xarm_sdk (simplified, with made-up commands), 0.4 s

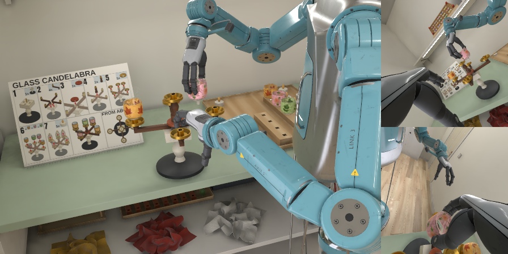R 417 -150 299, 0 -1 -100, 25 97 -1, 51, tips 15 13 124, 24 79 125, 7 79 125. L 389 107 254, 38 -42 -83, -55 61 -56, 96, tips 15 12 123, 21 -106 124, 4 -106 125. Base. Camera 195 1049 763, 18 -88 -44, -98 -17 -8
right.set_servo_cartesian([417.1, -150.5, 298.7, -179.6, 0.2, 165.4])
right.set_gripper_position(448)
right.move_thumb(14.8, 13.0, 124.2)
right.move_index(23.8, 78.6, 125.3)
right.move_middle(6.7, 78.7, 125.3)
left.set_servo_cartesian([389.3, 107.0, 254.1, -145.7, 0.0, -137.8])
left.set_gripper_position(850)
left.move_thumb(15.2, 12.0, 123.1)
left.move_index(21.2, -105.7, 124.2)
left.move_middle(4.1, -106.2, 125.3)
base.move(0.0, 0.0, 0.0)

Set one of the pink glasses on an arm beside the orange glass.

right.set_servo_cartesian([458.3, -79.6, 280.6, -180.0, 0.5, 165.4])
right.set_gripper_position(315)
right.move_thumb(15.6, 23.4, 123.3)
right.move_index(23.1, 72.9, 124.6)
right.move_middle(6.6, 73.8, 124.4)
left.set_servo_cartesian([389.3, 107.2, 254.3, -145.7, 0.0, -137.9])
base.move(-0.1, -0.1, 0.0)
